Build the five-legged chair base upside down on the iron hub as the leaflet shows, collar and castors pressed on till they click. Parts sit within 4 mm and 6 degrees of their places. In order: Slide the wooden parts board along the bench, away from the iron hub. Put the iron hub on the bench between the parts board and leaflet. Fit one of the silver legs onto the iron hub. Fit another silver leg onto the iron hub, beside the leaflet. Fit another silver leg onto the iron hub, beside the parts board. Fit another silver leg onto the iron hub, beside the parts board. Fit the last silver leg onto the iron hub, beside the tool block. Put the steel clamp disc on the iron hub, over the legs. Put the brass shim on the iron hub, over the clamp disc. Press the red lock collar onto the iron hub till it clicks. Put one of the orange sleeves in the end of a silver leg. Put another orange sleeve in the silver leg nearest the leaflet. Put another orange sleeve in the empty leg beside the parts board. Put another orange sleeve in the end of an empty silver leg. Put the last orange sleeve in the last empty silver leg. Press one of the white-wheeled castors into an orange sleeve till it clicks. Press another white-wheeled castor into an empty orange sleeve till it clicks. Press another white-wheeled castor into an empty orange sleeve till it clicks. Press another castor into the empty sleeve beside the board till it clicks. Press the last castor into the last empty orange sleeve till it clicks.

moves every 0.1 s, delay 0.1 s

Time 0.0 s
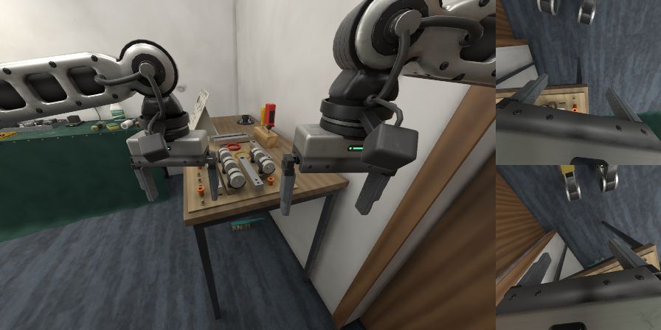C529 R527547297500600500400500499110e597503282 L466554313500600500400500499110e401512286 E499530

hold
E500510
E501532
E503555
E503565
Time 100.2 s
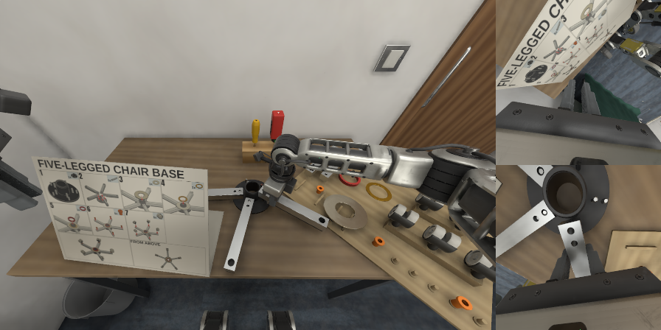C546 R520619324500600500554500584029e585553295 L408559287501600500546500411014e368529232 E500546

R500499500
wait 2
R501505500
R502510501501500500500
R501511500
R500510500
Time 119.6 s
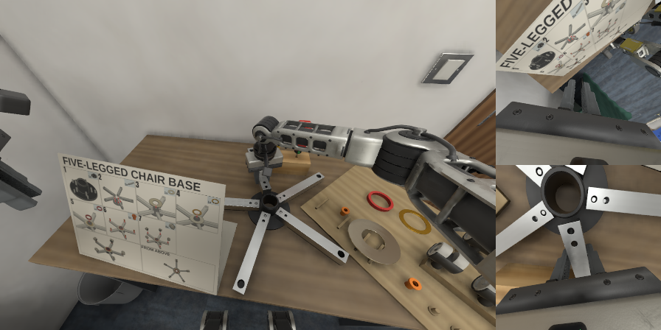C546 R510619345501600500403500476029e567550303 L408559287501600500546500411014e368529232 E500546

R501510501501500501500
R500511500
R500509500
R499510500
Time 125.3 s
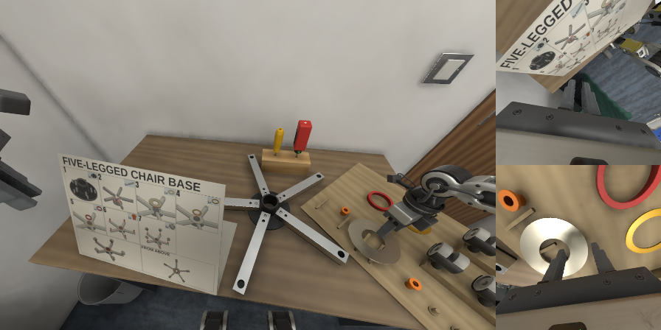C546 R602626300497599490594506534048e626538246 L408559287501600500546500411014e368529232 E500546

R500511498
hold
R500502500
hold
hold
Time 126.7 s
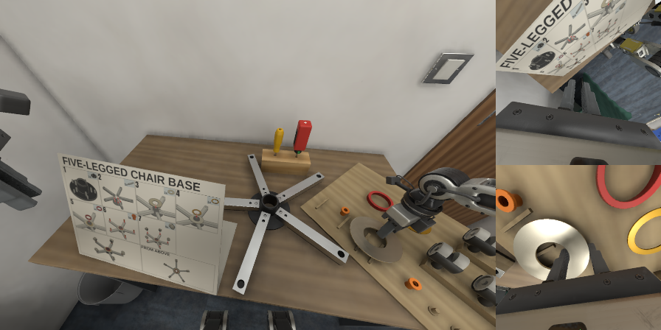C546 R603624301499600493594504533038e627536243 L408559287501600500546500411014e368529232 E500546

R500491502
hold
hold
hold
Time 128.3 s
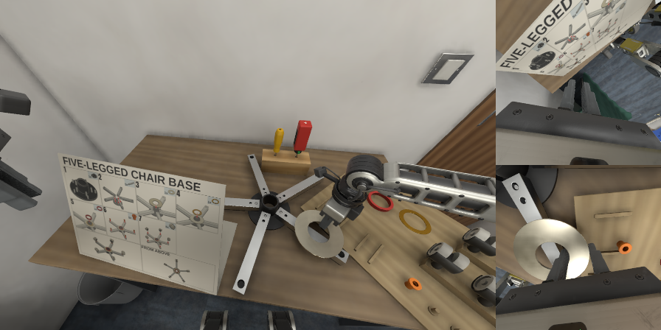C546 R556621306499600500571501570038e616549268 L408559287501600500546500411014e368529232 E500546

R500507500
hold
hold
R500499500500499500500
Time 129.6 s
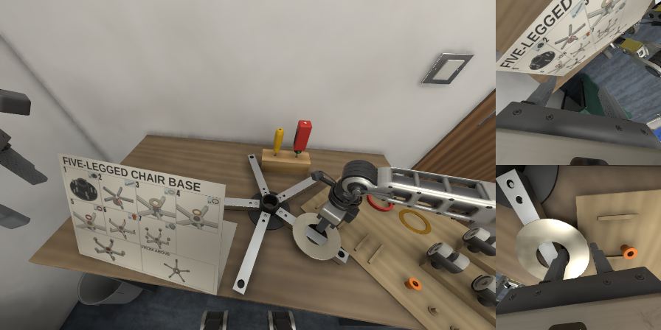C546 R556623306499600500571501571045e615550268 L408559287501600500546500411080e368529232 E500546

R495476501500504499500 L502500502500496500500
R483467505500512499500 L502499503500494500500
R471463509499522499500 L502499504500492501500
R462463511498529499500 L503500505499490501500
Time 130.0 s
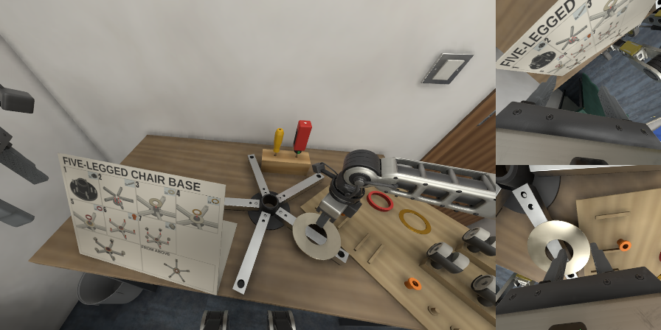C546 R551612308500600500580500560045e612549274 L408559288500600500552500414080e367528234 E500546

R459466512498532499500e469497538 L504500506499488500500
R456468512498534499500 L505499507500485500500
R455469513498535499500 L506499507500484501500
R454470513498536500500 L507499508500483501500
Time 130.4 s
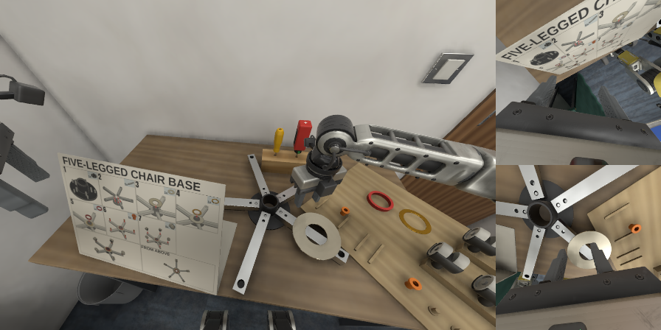C546 R533597313501600496599500516045e597547290 L410559291500600499568500426080e368527239 E500546

R454470513498536501500e460486529 L506498509499482501500
R453470512498536501500e461478526 L506498509499482501500
R453470513498536501500 L506499508499483500500
R454470513498535501500 L506499508500483500500
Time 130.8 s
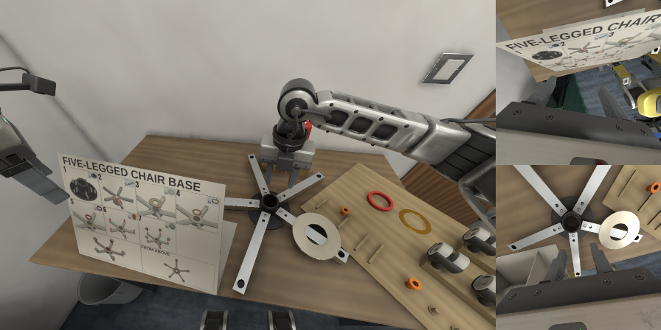C546 R513584318498600494593500464045e580541301 L413558294499600498585500447080e369526245 E500546

R454470513498535502500e461474515 L507499508500483501500
R454470514499536502500e463472511 L507499508499484501500
R454470514499536502500e460476508 L505499507499485500500e501495506
R455471513499534502500 L504500506500488500500e502498507
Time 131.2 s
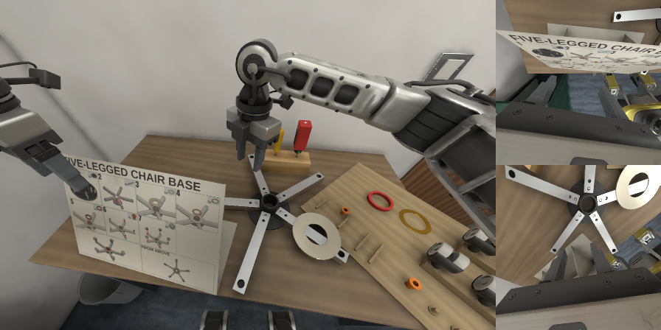C546 R493571324492600494562500421045e562531307 L416558298499600496595500469080e370524250 E500546

R458473513499532502500 L503499504500490500500
R466477511500526502500 L503499503499492500500
R475484508500519502500 L503499503499494500500
R484490505501513501500 L502500502500496500500
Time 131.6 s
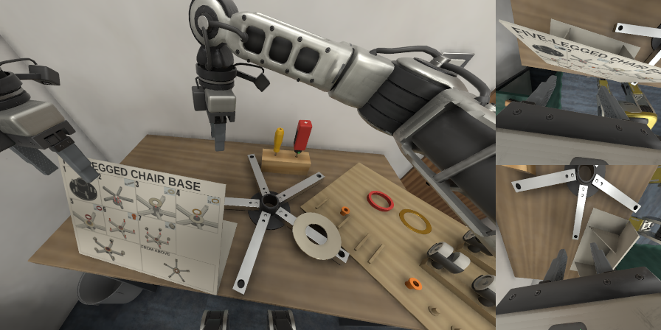C546 R477560329488599496524499403045e548523307 L417557300499600495599500483080e371523252 E500546

R490494503501508501500 L501500502500497500500
R495497502 L501500501500498500500
R498499501500501500500
hold
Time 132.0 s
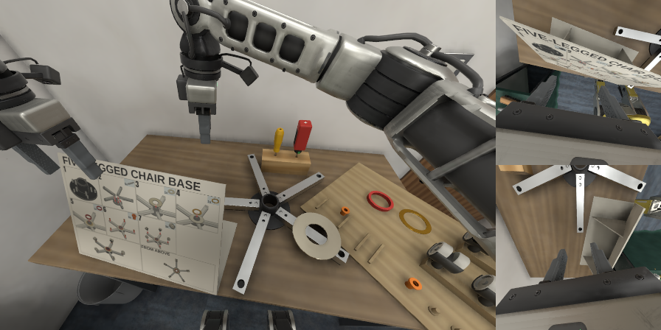C546 R473557330487599498513500401045e545522306 L418557300499600495599500487080e371523253 E500546

hold
hold
B499500495
B497500485
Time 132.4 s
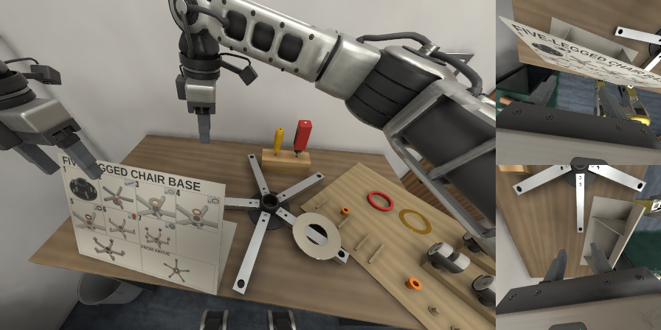C546 R473557330487599498513500401045e545522306 L418557300499600495599500487080e371523253 E500546

B495500474
R502500500 B493500464
B491500455
B490501447
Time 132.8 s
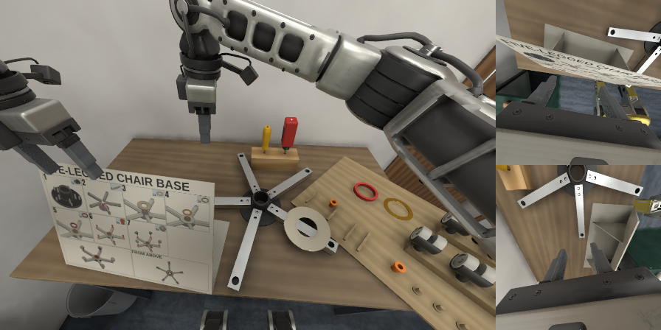C546 R473557330487599498513500401045e545522306 L418557300499600495599500487080e371523253 E500546

L501500500 B488501439
L501500501 B487501433
B486501427
R501499500 B485501423
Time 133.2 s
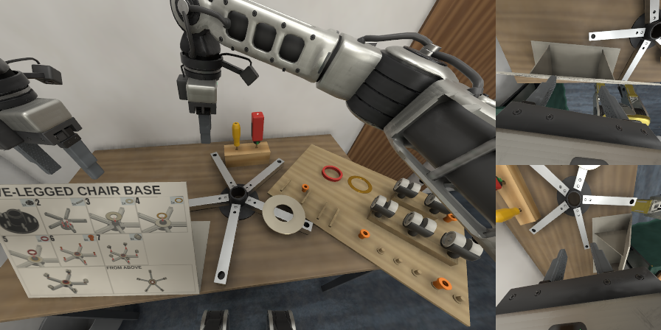C546 R473557330487599498513500401045e545522306 L418557301499600495599500487080e371523253 E500546

B485501421
B485501420
B484501420
B484501422
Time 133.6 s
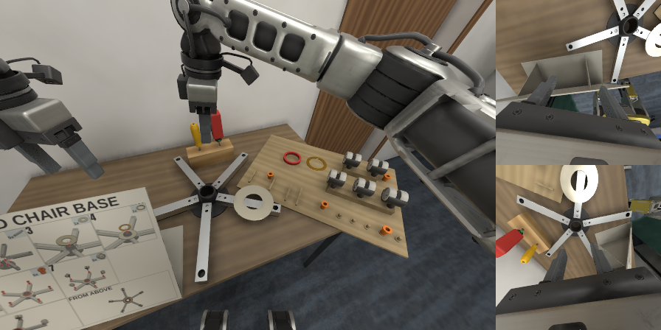C546 R473557330487599498513500401045e545522306 L418557301499600495599500487080e371523253 E500546

R500500499 B485501425
B487501430
B488501435
B489501442
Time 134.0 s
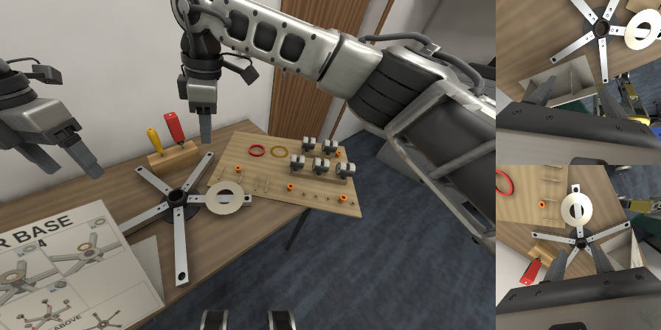C546 R473557330487599498513500401045e545522306 L418557301499600495599500487080e371523253 E500546

B490500451
R499500500 B492500460
L499500500 B494500469
B496500479
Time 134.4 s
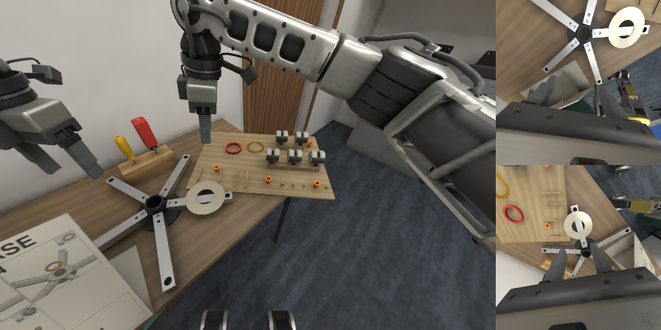C546 R473557330487599498513500401045e545522306 L418557301499600495599500487080e371523253 E500546

R499500500 L499500499 B499500490
L499500499
R499500500
hold
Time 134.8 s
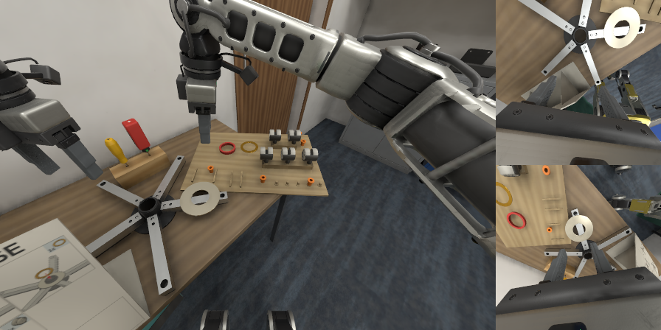C546 R473557330487599498513500401045e545522306 L418557300499600495599500487080e371523253 E500546

hold
hold
hold
R500505500500500500535 L502505502500496500500
R500511500 L504511504500491500500
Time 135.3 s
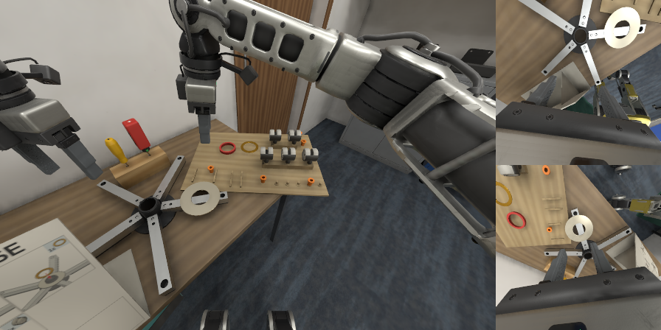C546 R473557330487599498513500401047e545522306 L418557301499600495599500488080e371524253 E500546

R501520500 L507520508499483500500
R501526501 L509528512499476500500
R501534501 L512535515498469500500
R500539500 L514539517498465499500
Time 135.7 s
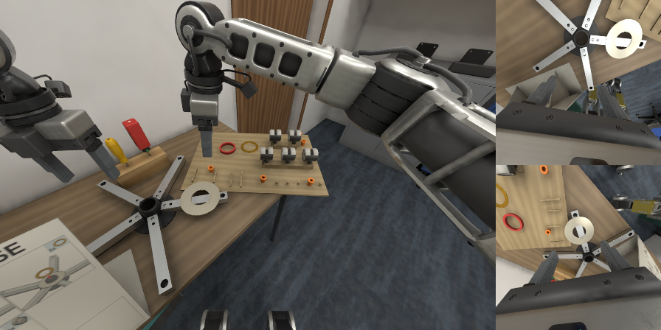C546 R473567331487599498513500401080e547528307 L421567305501600494599500517080e372525257 E500546

R501543500 L515542518499463499500
R501544501500501500500 L514543519499463499500
R501544501 L515542519499463499500
R501543501 L515542519499463499500e508509517
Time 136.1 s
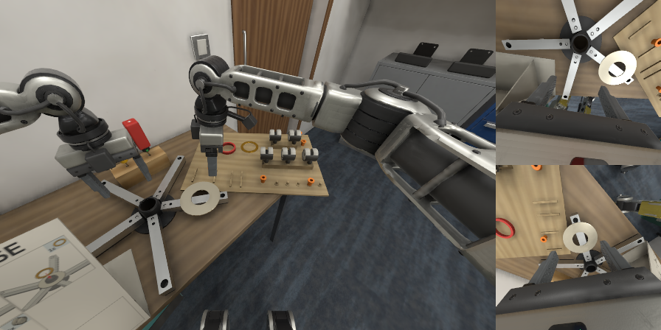C546 R473585331487599498512500401080e548537307 L427585312506600492575500566080e375530265 E500546

R501543500500500501500 L515542519500463499500e510509518
R501543500 L515542519500463499500
R501541501 L514540518500464498500
R501536501 L513538517500466498500
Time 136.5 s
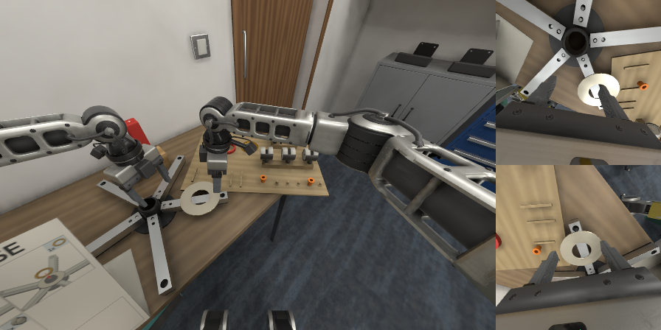C546 R474604331486599498512500401080e548547305 L434603320511599496530501596080e379535272 E500546

R500528500 L511530514501473498500
R500520500 L508521511501481499500
R500514500 L504513507501488500500
R501510500500501500500 L503509504500492500500
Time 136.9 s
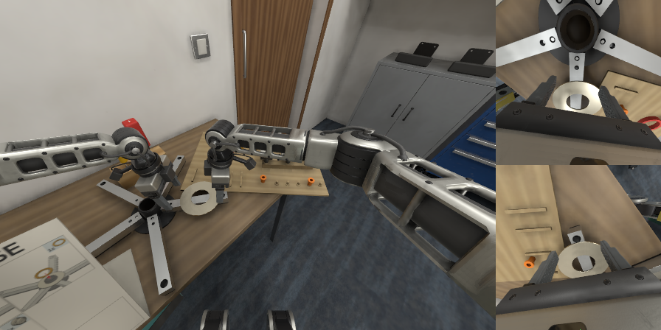C546 R474615331486599498513500401080e547552304 L438615326513599501494500600080e383540276 E500546

L502505502500496499500
R500501500
hold
hold
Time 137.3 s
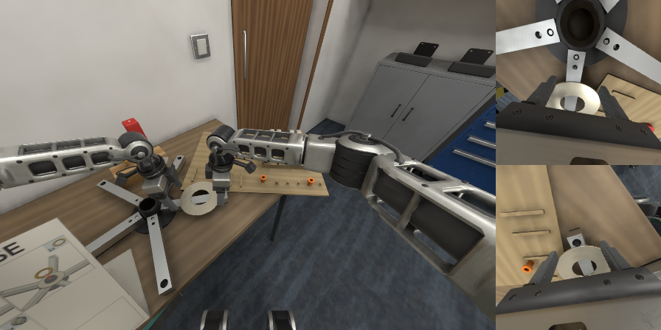C546 R474617331486599498512500401080e547552303 L439617327514599501488500599080e383540277 E500546

hold
R499507500 L502507501500499501500
R498515501 L504514502
R498516501 L504515501
R498511500501499500500 L502512500
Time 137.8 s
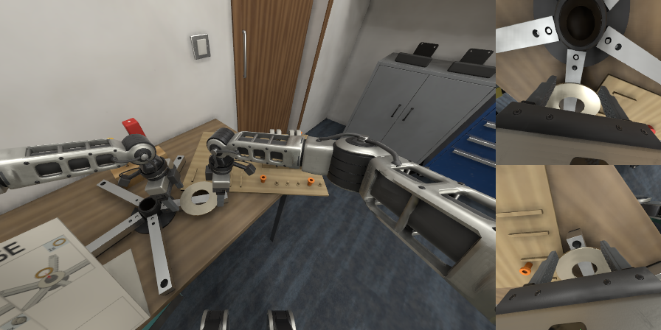C546 R474621331486599498512499401080e545554302 L440621327513599502488500599080e385542278 E500546

R499506499
R500503500500500500500 L500502500
hold
hold
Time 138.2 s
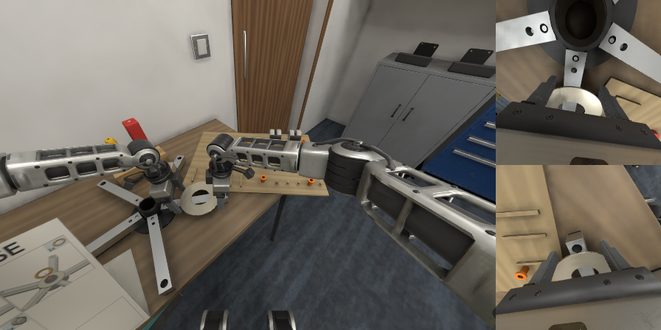C546 R473623331486599498512500401080e545555302 L440623327513599502488500599080e385543278 E500546

R495499499 L505500500
R490499499 L510500501
R492500499 L508500501
R493497498 L506497501
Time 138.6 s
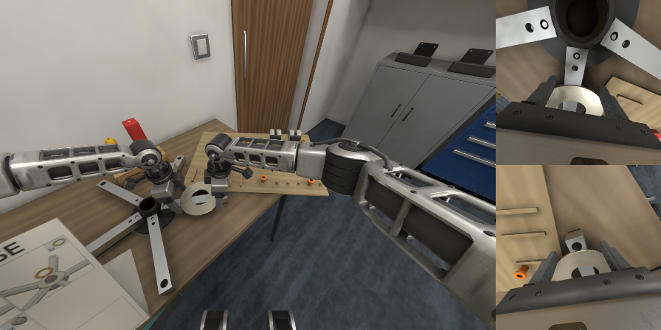C546 R472623331488599498512500401080e543555302 L441623327512599501488500599081e386543280 E500546

R493486498 L507486501
R493472498 L507472501e497485500
R494464498 L507464501e496483499
R494463498 L507463501
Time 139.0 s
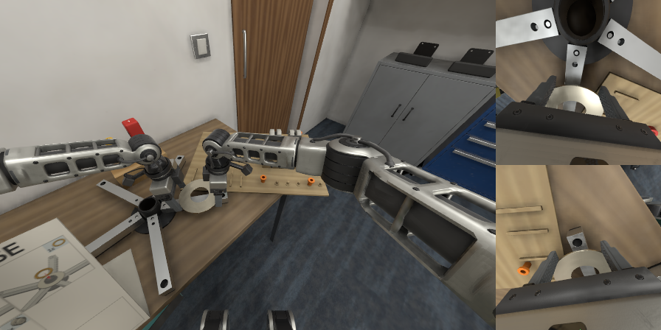C546 R472617331488599499512500401080e544551303 L441616327511599501487500599081e385539279 E500546

R494463498 L507464501
R494463498 L507463501
R494462498 L507463500
R495462498 L508463500
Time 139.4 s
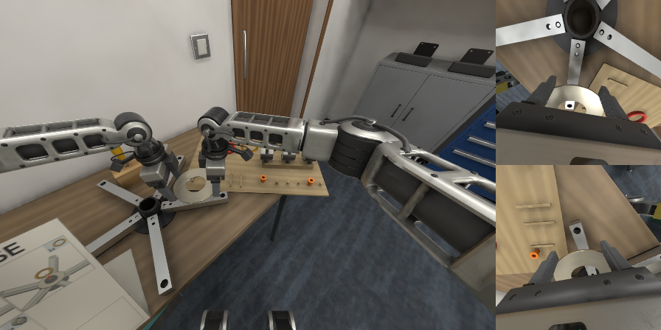C546 R473602332488599499512500401080e546543305 L441602327511599501487500599081e383534278 E500546

R495462498 L508462501
R496462498 L508462501
R496461498 L509461501
R497461499 L510461501
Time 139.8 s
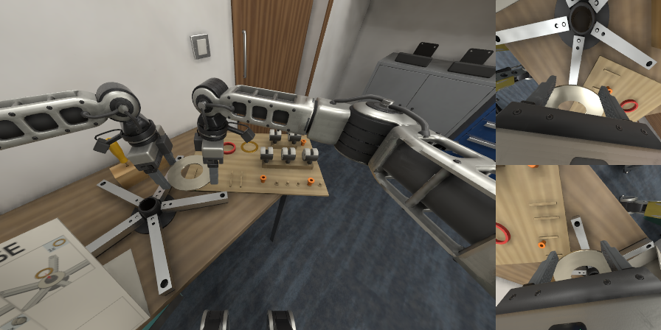C546 R473586332488599499512500401081e547536307 L442586328511599501487500599081e383529278 E500546

R498461499 L511461502
R499461499 L512461502e505483505
R501461500 L514461502
R504462500500499503500 L517462502
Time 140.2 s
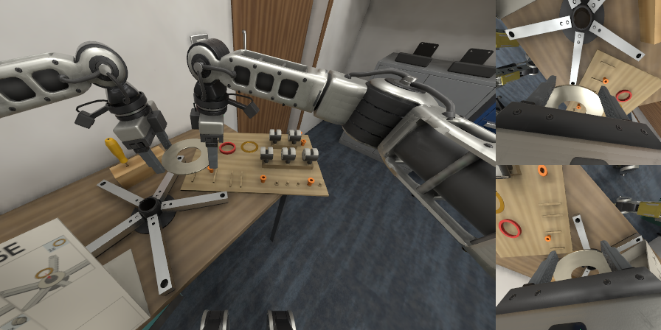C546 R475571332488599499512500401081e548528307 L444571328511599501487500599081e385523280 E500546

R508469501 L521469503501500498500
R510477502 L523477504
R505487501 L517487503
L510495501501500497500
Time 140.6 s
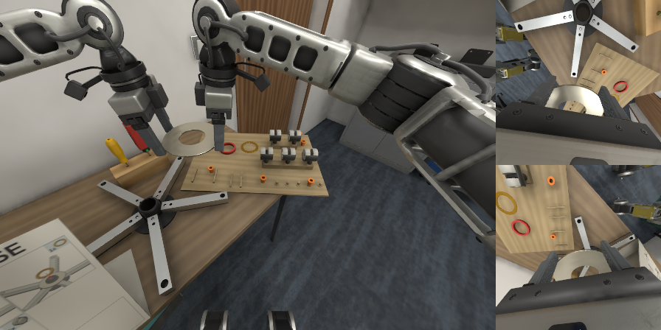C546 R481560334488599499513500401081e552523307 L450560329511599501487500599081e389519284 E500546

hold
hold
R494498498
hold
B500500501
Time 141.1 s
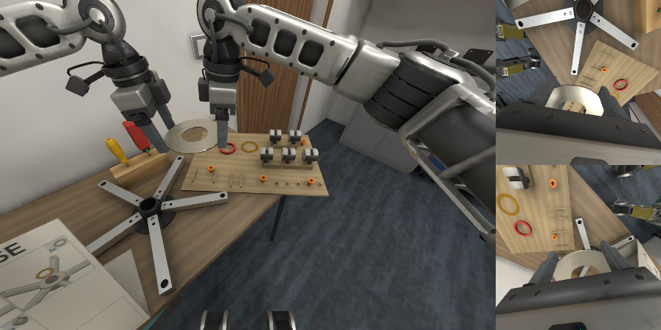C546 R482560334488599499513500401081e552523307 L450559329511599502487500599081e389519284 E500546

B499500502
B498500503
B496500504
B496500505
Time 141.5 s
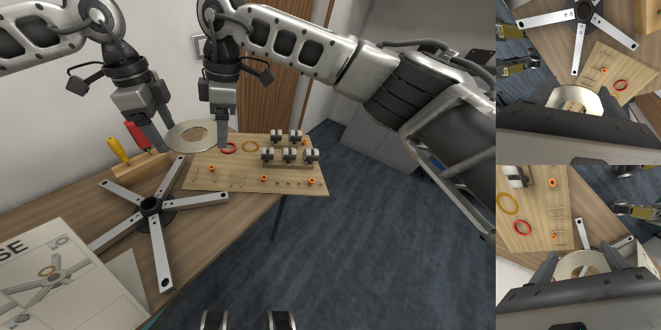C546 R482560334488599499513500401081e552523307 L450559329512599501487500599081e389519284 E500546

B495500506
L506498501 B495500507
B494500509
B493500510
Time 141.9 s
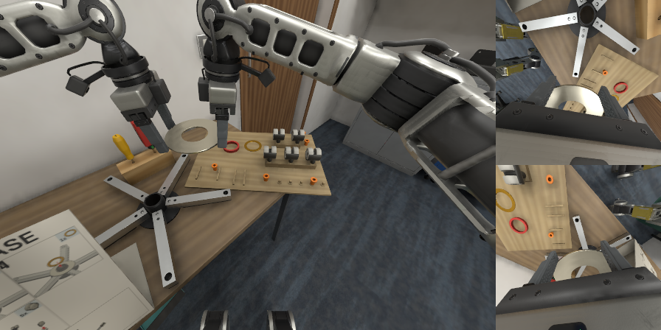C546 R482560334488599499513500401081e552523307 L450559330512599501487500599081e389519284 E500546

B492500510
B491500510
B491500511
B491500513
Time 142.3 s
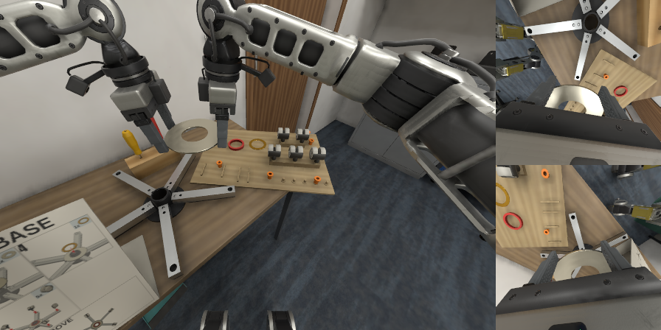C546 R482560334488599499513500401081e552523307 L450559330511599501487500599081e389519284 E500546

B491500513
B490500513
B489500514
B489499514
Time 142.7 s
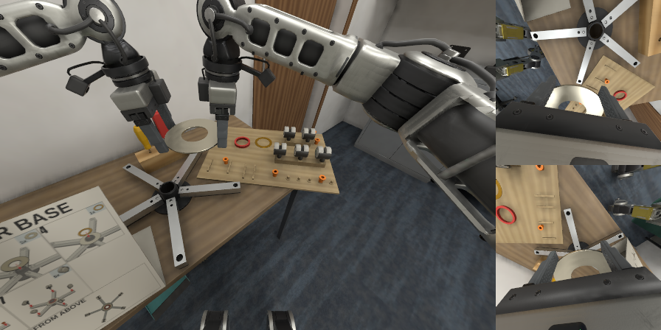C546 R482560334488599499513500401081e552523307 L450559330511599501487500599081e389519284 E500546

B489499514
B489500514
B489500515
B490500515
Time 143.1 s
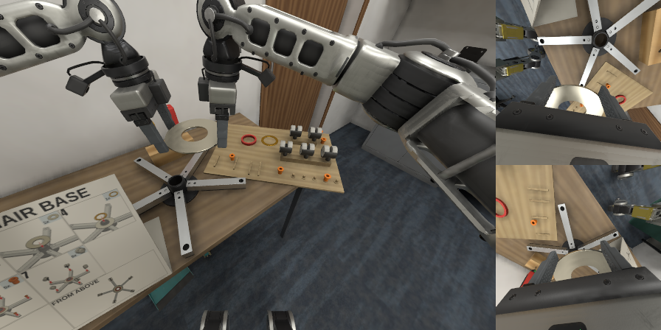C546 R482560334488599499513500401081e552523307 L450559330512599501487500599081e389519284 E500546

B490500514
B489500513
B489500513
B490500514
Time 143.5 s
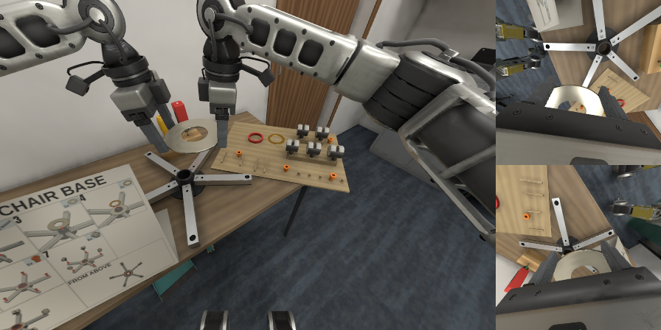C546 R482560334488599499513500401081e552523307 L450559330512599502487500599081e389519284 E500546

B491500513
B491500512
B491500511
B492500511
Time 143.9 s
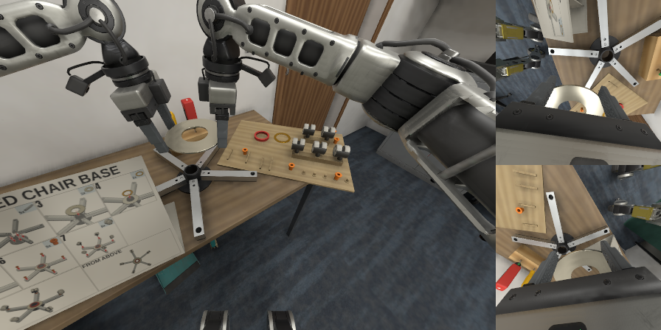C546 R482560334488599499513500401081e552523307 L450559330512599502487500599081e389519284 E500546

B493500510
B493500509
B494500508
B494500507
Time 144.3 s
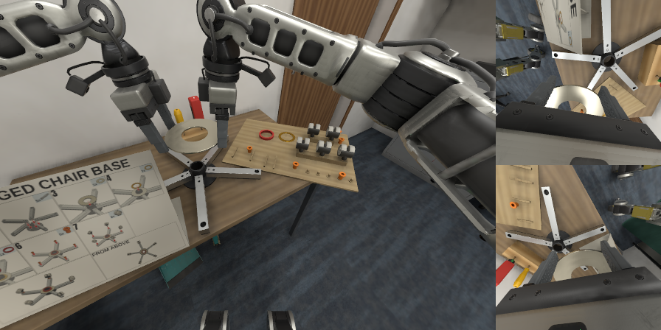C546 R482560334488599499513500401081e552523307 L450559330512599502487500599081e389519284 E500546

B495500506
B496500505
B497500504
B498500503
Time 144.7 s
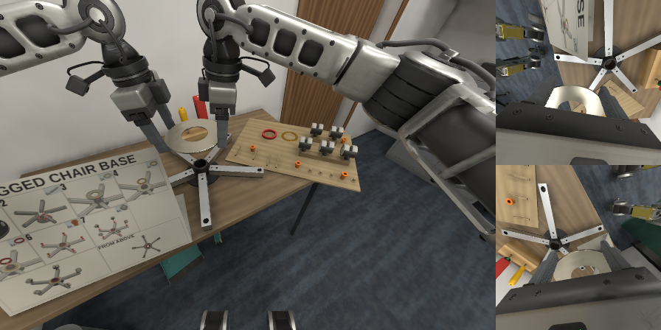C546 R482560334488599499513500401081e552523307 L450559330512599502487500599081e389519284 E500546

hold
B500500501
B498500503
B495500506
